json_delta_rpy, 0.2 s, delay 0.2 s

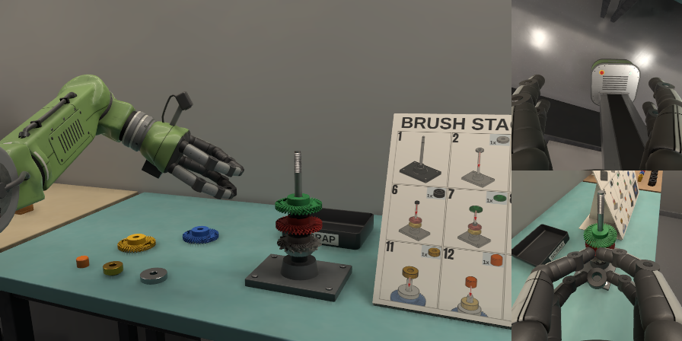R 506 -427 172, 6 -86 -50, -100 -8 1, 0, tips 18 -9 143, 18 7 142, -18 18 146, -18 -19 146. L 345 178 166, 0 0 -100, 0 -100 0, 126, tips 18 74 147, 18 -74 147, -18 -74 147, -18 74 147. Base. Camera -233 -551 360, 97 11 -23, 11 -99 -4

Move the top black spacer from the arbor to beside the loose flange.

{"right": {"position": {"x": -0.5, "y": 21.3, "z": -38.0}}}
